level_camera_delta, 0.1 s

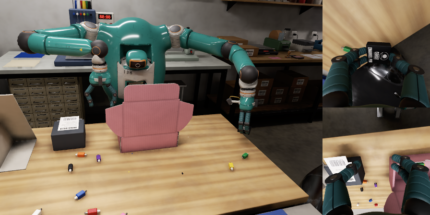R -237 431 930, 0 100 0, 98 1 21, 71, tips 0 -45 145, 12 43 147, -12 43 147. L 392 488 873, 12 99 -11, 48 4 88, 45, tips 0 36 145, 12 -27 146, -12 -27 146. Base. Camera 564, 2 43 90, 100 -5 0

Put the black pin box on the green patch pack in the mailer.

R501500500500500500501t500500500i500500500m500500500 L501501500500500500485t500491498i500506499m500507498 B495491509
